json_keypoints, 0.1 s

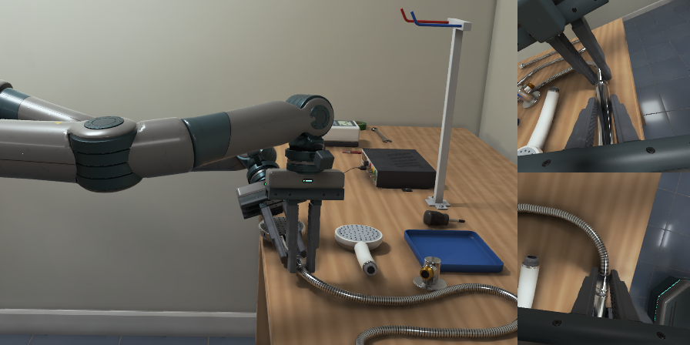R 773 -402 32, -2 -16 -99, -100 4 2, 21. L 773 -332 25, 14 -85 -50, -96 1 -28, 25. Camera 495 -1457 529, 17 94 -29, 98 -17 4
{"right": {"points": [775.6, -383.3, 150.3, 793.3, -403.2, 31.6, 752.5, -401.6, 32.2]}, "left": {"points": [756.7, -229.5, 84.8, 751.4, -331.8, 18.4, 794.5, -332.2, 30.8]}}

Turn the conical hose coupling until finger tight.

{"right": {"points": [774.2, -381.0, 152.6, 796.1, -401.4, 33.4, 743.3, -398.9, 35.0]}, "left": {"points": [756.5, -228.6, 85.0, 761.7, -330.9, 21.7, 781.0, -331.3, 27.2]}}
